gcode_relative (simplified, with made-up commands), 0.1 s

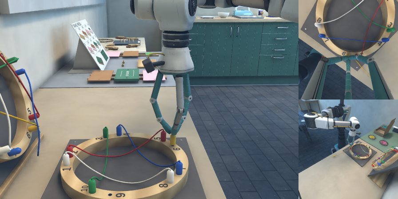R 432 -187 845, 0 0 -100, 17 -99 0, 0, tips 0 -6 200, 6 4 200, -5 4 200. Base. Camera 506 465 1145, -2 -95 -32, -100 3 0

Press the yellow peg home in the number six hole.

G91 G1 X0.0 Y0.0 Z-2.0
M100 (thumb) 0.0 1.3 -0.1
M100 (index) -2.0 -1.6 0.3
M100 (middle) 1.5 -0.5 0.1
